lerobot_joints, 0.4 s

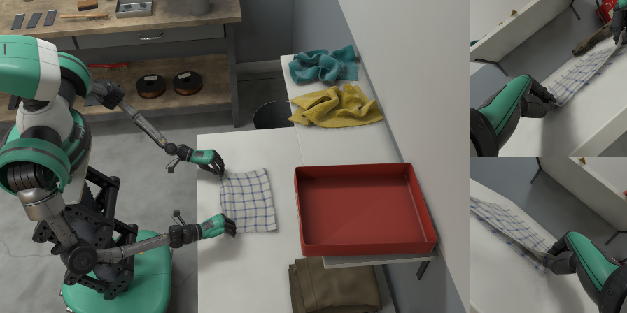R joints 12 26 -39 76 -83 -10 114, 549 -129 801, 58 18 -79, 75 26 61, 0, tips 13 42 125, 17 54 126, 3 50 126, -12 47 121, -27 49 109. L joints 20 39 -60 82 -76 -25 124, 522 137 803, 59 -19 -78, -75 23 -62, 0, tips 16 -43 124, 24 -51 126, 6 -47 125, -12 -47 122, -28 -49 109. Torso joints 364. Base. Camera 590 -1076 2241, 0 67 -74, 100 -6 -6
{"right_j1.pos": 12.0, "right_j2.pos": 26.3, "right_j3.pos": -38.7, "right_j4.pos": 76.3, "right_j5.pos": -83.5, "right_j6.pos": -10.1, "right_j7.pos": 114.1, "right_grip.pos": 0, "right_thumb_x.pos": 13.0, "right_thumb_y.pos": 41.9, "right_thumb_z.pos": 124.6, "right_index_x.pos": 16.9, "right_index_y.pos": 54.5, "right_index_z.pos": 126.1, "right_middle_x.pos": 2.9, "right_middle_y.pos": 49.5, "right_middle_z.pos": 126.0, "right_ring_x.pos": -12.4, "right_ring_y.pos": 47.1, "right_ring_z.pos": 121.5, "right_little_x.pos": -27.5, "right_little_y.pos": 48.6, "right_little_z.pos": 109.4, "left_j1.pos": 19.7, "left_j2.pos": 38.5, "left_j3.pos": -59.8, "left_j4.pos": 82.0, "left_j5.pos": -75.9, "left_j6.pos": -25.1, "left_j7.pos": 124.1, "left_grip.pos": 0, "left_thumb_x.pos": 15.9, "left_thumb_y.pos": -43.5, "left_thumb_z.pos": 123.9, "left_index_x.pos": 24.2, "left_index_y.pos": -51.3, "left_index_z.pos": 126.1, "left_middle_x.pos": 5.6, "left_middle_y.pos": -46.7, "left_middle_z.pos": 125.3, "left_ring_x.pos": -12.3, "left_ring_y.pos": -46.8, "left_ring_z.pos": 121.6, "left_little_x.pos": -27.8, "left_little_y.pos": -48.5, "left_little_z.pos": 109.4, "t1.pos": 363.9, "forward.pos": 0.0, "left.pos": 0.0, "turn_left.pos": 0.0}

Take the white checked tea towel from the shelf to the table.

{"right_j1.pos": 13.0, "right_j2.pos": 27.0, "right_j3.pos": -39.7, "right_j4.pos": 77.0, "right_j5.pos": -74.8, "right_j6.pos": -10.3, "right_j7.pos": 106.9, "right_grip.pos": 14, "right_thumb_x.pos": 14.7, "right_thumb_y.pos": 29.1, "right_thumb_z.pos": 124.0, "right_index_x.pos": 20.7, "right_index_y.pos": 65.9, "right_index_z.pos": 125.8, "right_middle_x.pos": 4.2, "right_middle_y.pos": 65.5, "right_middle_z.pos": 125.6, "right_ring_x.pos": -13.0, "right_ring_y.pos": 65.9, "right_ring_z.pos": 122.5, "right_little_x.pos": -28.4, "right_little_y.pos": 67.4, "right_little_z.pos": 110.0, "left_j1.pos": 20.0, "left_j2.pos": 39.0, "left_j3.pos": -59.6, "left_j4.pos": 83.1, "left_j5.pos": -72.1, "left_j6.pos": -24.5, "left_j7.pos": 120.6, "left_grip.pos": 12, "left_thumb_x.pos": 14.9, "left_thumb_y.pos": -29.4, "left_thumb_z.pos": 124.2, "left_index_x.pos": 21.1, "left_index_y.pos": -63.3, "left_index_z.pos": 126.1, "left_middle_x.pos": 4.2, "left_middle_y.pos": -61.6, "left_middle_z.pos": 126.0, "left_ring_x.pos": -12.8, "left_ring_y.pos": -65.5, "left_ring_z.pos": 122.5, "left_little_x.pos": -28.3, "left_little_y.pos": -69.3, "left_little_z.pos": 109.9, "t1.pos": 363.9, "forward.pos": 0.1, "left.pos": 0.0, "turn_left.pos": 0.0}
